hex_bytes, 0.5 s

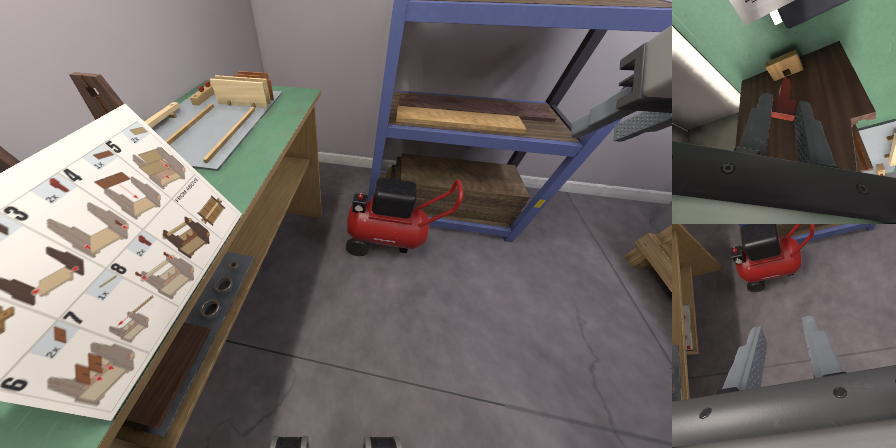R 312 141 272, 11 79 61, 98 0 -17, 36. L -586 314 284, 16 92 36, -67 -17 73, 23. Base. Head 0 49. Camera 460, 0 75 66, 100 0 0

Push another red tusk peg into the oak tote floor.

800800800800800800ACF7D57EB91F7567F736BFFF800800800800800
